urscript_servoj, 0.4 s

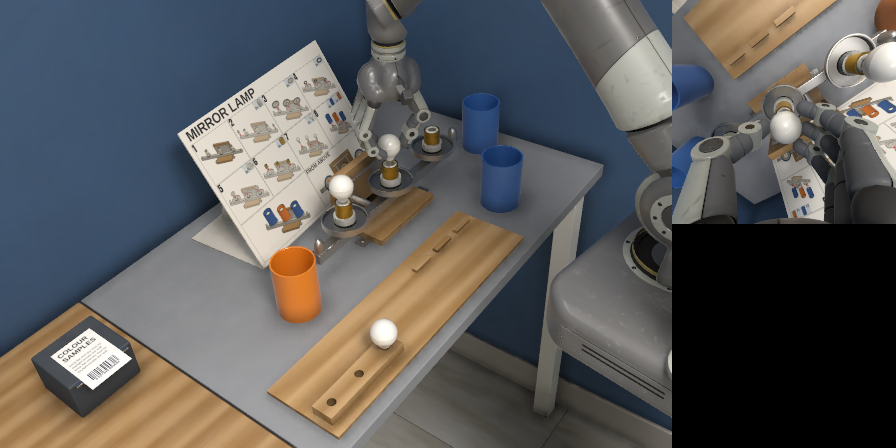R joints -9 34 -17 94 -2 62 -93, 645 -32 181, 2 3 -100, 47 88 3, 39, tips 0 -30 176, 30 24 177, 0 32 178, -30 25 177. Torso joints 814. Base. Camera -240 796 948, 62 -48 -62, -66 -74 -9
servoj([-0.1561, 0.5958, -0.3035, 1.6390, -0.0434, 1.0880, -1.6222])
rq_move(190)
set_thumb([0.000, -0.030, 0.176])
set_index([0.030, 0.024, 0.177])
set_middle([0.000, 0.032, 0.178])
set_ring([-0.030, 0.025, 0.177])
set_torso([0.814])
set_base([0.000, 0.000, 0.0000])

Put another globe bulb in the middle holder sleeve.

servoj([-0.3384, 0.6338, -0.5374, 1.6562, 0.1111, 1.0880, -0.8372])
rq_move(216)
set_thumb([0.000, -0.021, 0.174])
set_index([0.030, 0.025, 0.177])
set_middle([0.000, 0.024, 0.177])
